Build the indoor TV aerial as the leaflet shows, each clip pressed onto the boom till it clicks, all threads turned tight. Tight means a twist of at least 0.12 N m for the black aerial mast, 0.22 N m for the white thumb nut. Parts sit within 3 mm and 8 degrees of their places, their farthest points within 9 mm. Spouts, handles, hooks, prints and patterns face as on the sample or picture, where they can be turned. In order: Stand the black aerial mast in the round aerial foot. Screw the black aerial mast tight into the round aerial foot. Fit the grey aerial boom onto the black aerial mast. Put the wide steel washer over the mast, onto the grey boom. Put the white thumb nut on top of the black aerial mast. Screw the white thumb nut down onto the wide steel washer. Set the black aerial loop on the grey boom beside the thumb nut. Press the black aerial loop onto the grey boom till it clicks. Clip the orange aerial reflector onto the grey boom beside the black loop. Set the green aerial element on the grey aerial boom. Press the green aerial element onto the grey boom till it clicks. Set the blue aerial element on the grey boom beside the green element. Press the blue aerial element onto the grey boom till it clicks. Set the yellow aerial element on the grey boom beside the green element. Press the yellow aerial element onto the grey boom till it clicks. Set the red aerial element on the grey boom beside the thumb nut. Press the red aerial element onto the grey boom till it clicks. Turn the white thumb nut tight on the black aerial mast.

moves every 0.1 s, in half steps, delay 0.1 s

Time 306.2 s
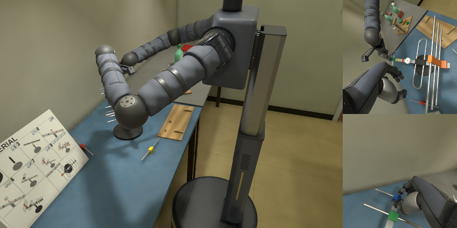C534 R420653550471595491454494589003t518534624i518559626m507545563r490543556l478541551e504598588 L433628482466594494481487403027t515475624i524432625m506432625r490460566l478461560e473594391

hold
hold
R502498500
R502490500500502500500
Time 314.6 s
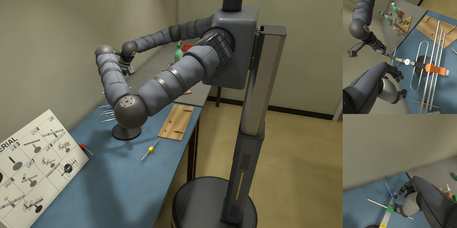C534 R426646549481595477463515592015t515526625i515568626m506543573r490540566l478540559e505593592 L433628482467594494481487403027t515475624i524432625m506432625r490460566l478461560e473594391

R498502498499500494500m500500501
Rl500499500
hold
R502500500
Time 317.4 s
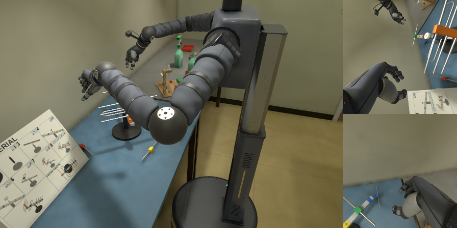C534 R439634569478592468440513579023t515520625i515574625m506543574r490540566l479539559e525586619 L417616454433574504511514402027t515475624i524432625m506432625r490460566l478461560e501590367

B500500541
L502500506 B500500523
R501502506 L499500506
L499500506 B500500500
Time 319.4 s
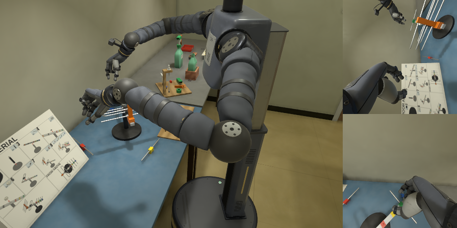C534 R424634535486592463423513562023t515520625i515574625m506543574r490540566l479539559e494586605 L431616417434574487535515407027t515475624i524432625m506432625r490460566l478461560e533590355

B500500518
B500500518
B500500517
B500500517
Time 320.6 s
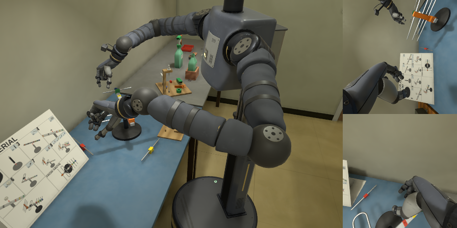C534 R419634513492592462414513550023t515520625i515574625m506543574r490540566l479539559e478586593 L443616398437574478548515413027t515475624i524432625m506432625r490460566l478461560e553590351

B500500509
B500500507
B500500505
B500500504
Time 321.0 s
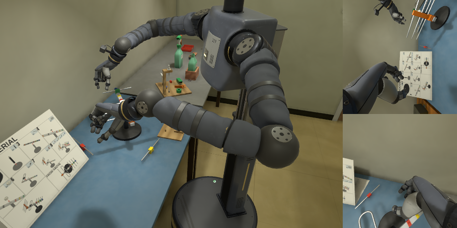C534 R418634509493592461413513548023t515520625i515574625m506543574r490540566l479539559e476586590 L445616395437574476550515415027t515475624i524432625m506432625r490460566l478461560e557590351

B500500503
hold
hold
hold
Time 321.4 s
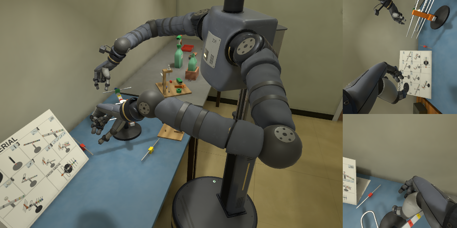C534 R418634508493592461413513547023t515520625i515574625m506543574r490540566l479539559e475586589 L446616394438574476551515415027t515475624i524432625m506432625r490460566l478461560e558590351

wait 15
Re503510499
Re508532497
Re512550492
Re514556489
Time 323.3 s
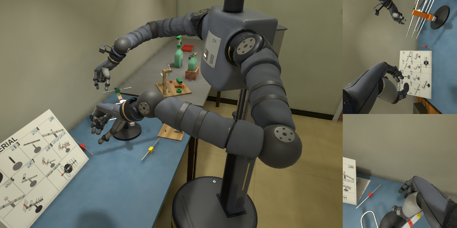C534 R418634508493592461413513547023t515520625i515574625m506543574r490540566l479539559e476589589 L446616394438574476551515415027t515475624i524432625m506432625r490460566l478461560e558590351

R500500500e515556487
Re516558483
Re517560477
Re519560473
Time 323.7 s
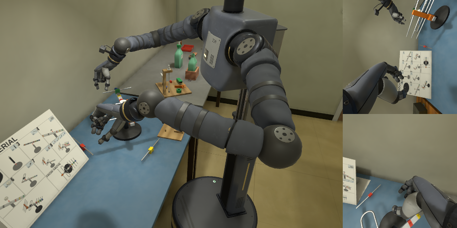C534 R418634508493592461413514547023t515520625i515574625m506543574r490540566l479539559e479601586 L446616394438574476551515415027t515475624i524432625m506432625r490460566l478461560e558590351

Re520560470
Re520560465
Re521560459
Re521556457
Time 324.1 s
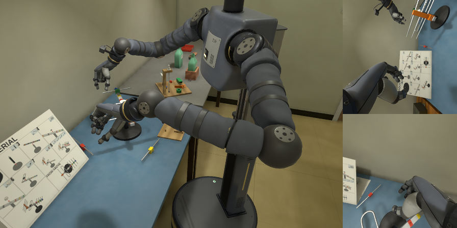C534 R418634508493592461413513547023t515520625i515574625m506543574r490540566l479539559e483614580 L446616394438574476551515415027t515475624i524432625m506432625r490460566l478461560e558590351

Re516536470
hold
hold
R502500505
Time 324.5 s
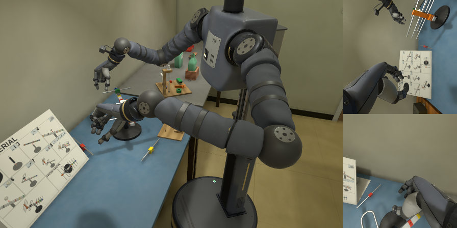C534 R418634508493592461413513547023t515520625i515574625m506543574r490540566l479539559e486622574 L446616394438574476551515415027t515475624i524432625m506432625r490460566l478461560e558590351

R506494531498498504500
R511490560495494506500
R516486586492490507500
R520486603491490509500
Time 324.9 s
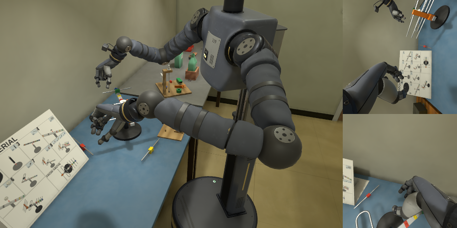C534 R419633514492591460412512545023t515520625i515574625m506543574r490540566l479539559e490621581 L446617394438574476551515415027t515475624i524432625m506432625r490460566l478461560e558590351

R519492609491488511500
R520500607491488511500
R516512606491488509500
R513524602491488509500
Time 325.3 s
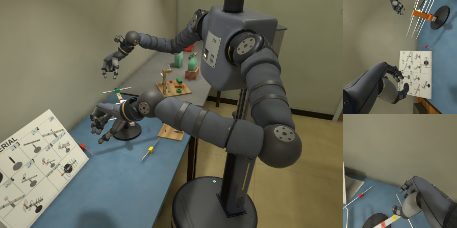C534 R423631537489588453407508537023t515520625i515574625m506543574r490540566l479539559e509613602 L446616394438574476551515415027t515475624i524432625m506432625r490460566l478461560e558590351

R511542597491488511500
R508560589491490511500
R501578577491492509500
R490590561494492508500
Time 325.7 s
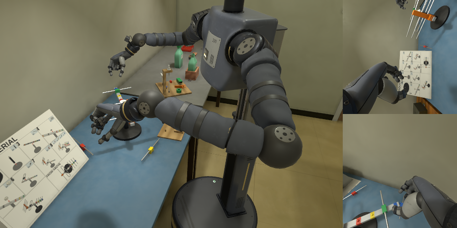C534 R425639557487583446404503528023t515520625i515574625m506543574r490540566l479539559e528606612 L446616394438574476551515415027t515475624i524432625m506432625r490460566l478461560e558590351

R479598541
R472604523
R467604505500500500500
R466600493
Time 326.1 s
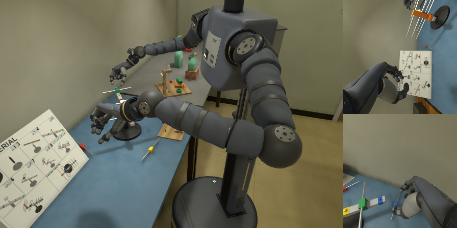C534 R421660567486581443403500524023t515520625i515574625m506543574r490540566l479539559e529611609 L446616394438574475551515415027t515475624i524432625m506432625r490460566l478461560e558590351

R468588488
R472576485
R478560486
R483544488
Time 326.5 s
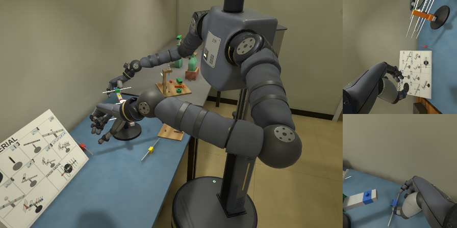C534 R414679565486581443403500524023t515520625i515574625m506543574r490540566l479539559e521621600 L446616394438574475551515415027t515475624i524432625m506432625r490460566l478461560e558590351

R489524495
hold
R502500501
hold
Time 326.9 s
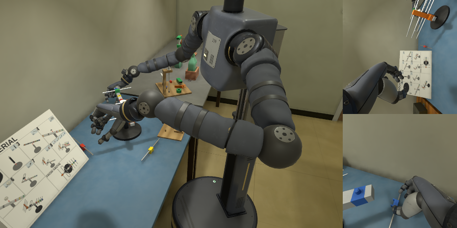C534 R411685563486581443403500524023t515520625i515574625m506543574r490540566l479539559e518625596 L446616394438574476551515415027t515475624i524432625m506432625r490460566l478461560e558590351

R501502498
R499518493
R497536488500498500500
R498540486
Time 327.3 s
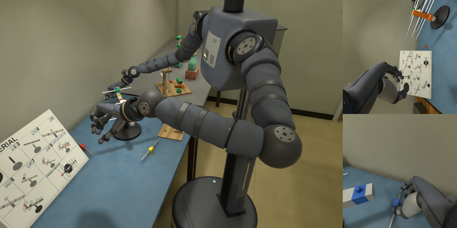C534 R412687563486581443403500524023t515520625i515574625m506543574r490540566l479539559e518625595 L446616394438574476551515415027t515475624i524432625m506432625r490460566l478461560e558590351

R497536488t501506499i500497500
R498530490t501507499i500496500
R500524491t500506500
R500514496t500503500i500496500
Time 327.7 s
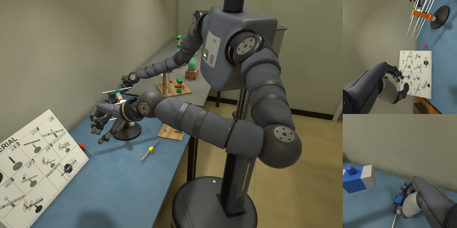C534 R411695560486581443403500524018t515524624i515572625m506543574r490540566l479539559e516629590 L446616394438574476551515415027t515475624i524432625m506432625r490460566l478461560e558590351

Rt500503500i500496500
Rt500504500i500496500
Ri500496500
Rt500503500i500496500
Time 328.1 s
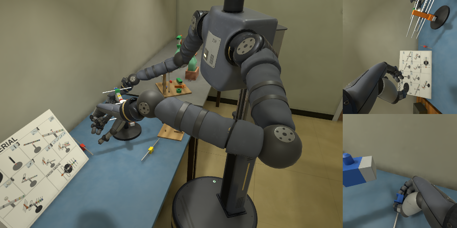C534 R411697559486581443403500524012t515528624i515568625m506543574r490540566l479539559e516630589 L446616394438574476551515415027t515475624i524432625m506432625r490460566l478461560e558590351

Rt500501500i500498500
Rt501508498i501492498m500500498r500500499l500501499
Rt501514496i502486496m500500497r500500497l501500497
Rt501517495i502484495m500500497
Rt501517495i502484495m500500497r500500497l501501497
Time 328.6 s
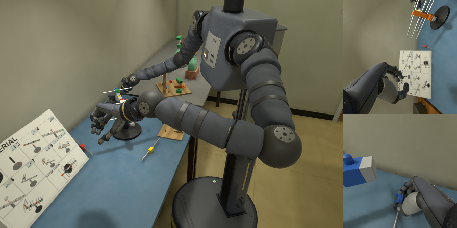C534 R411697559486581443403500524009t515530624i516565625m506543573r490540565l479539558e516630589 L446616394438574476551515415027t515475624i524432625m506432625r490460566l478461560e558590351

R500498500m500500497r500500497l501501497
R500482500502498501500m500500497
R502466501505498502500m500500497r500500497l500500498
R505456502514494502500
